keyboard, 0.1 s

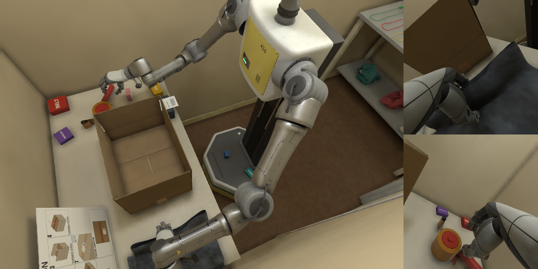R -446 933 775, -42 91 -5, -90 -42 -12, 40, tips 14 22 134, 25 78 135, 6 79 135, -11 80 132. L -104 1052 87, 0 100 0, 38 0 -93, 68, tips 14 -21 134, 25 -105 136, 6 -106 136, -11 -99 131. Base. Camera 1886, 2 87 49, 100 -2 0

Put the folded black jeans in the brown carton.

L> x3 index 0 2 0 middle 0 1 0 ring 0 1 0
